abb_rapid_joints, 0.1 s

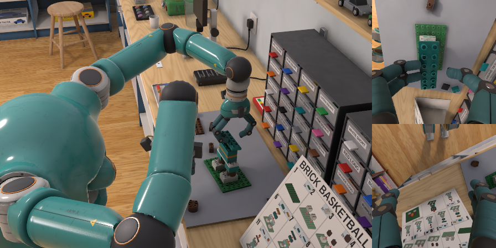R joints 124 63 -60 120 118 -101 6, 366 -102 277, 0 1 -100, 9 100 1, 126, tips 0 -75 146, 12 74 147, -12 74 147. L joints 101 82 -68 107 -80 91 74, 486 282 143, -1 -1 -100, 91 41 -1, 41, tips 0 29 130, 12 -29 131, -12 -28 131. Torso joints 403. Base. Camera 446 -827 955, -8 82 -57, 100 9 -1
T_ROB_R: MoveAbsJ [123.7,62.7,-59.8,120.0,117.7,-101.3,5.6], vmax, fine, tool0;
T_ROB_R: g_MoveTo 126.1;
T_ROB_R: Set_thumb [0.0,-74.9,145.6];
T_ROB_R: Set_index [11.5,73.6,146.7];
T_ROB_R: Set_middle [-11.5,73.6,146.7];
T_ROB_L: MoveAbsJ [101.0,82.0,-67.9,107.4,-80.4,90.5,73.7], vmax, fine, tool0;
T_ROB_L: g_MoveTo 40.7;
T_ROB_L: Set_thumb [0.0,29.2,129.6];
T_ROB_L: Set_index [11.5,-28.7,130.9];
T_ROB_L: Set_middle [-11.5,-28.4,130.8];
Set_torso [402.8];
Set_base [0.0,0.0,0.0];

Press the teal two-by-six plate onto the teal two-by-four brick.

T_ROB_L: g_MoveTo 40.2;
T_ROB_L: Set_thumb [0.0,29.6,129.7];
T_ROB_L: Set_index [11.5,-27.5,130.6];
T_ROB_L: Set_middle [-11.5,-29.1,131.1];
